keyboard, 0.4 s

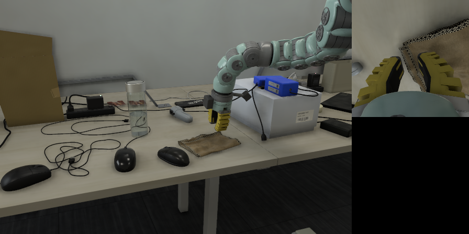R 140 386 985, -7 98 20, 33 21 -92, 25. Camera 437, 0 35 94, 100 0 0

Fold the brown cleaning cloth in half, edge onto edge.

> d1 f27 w11 i4 e1 j1 x25
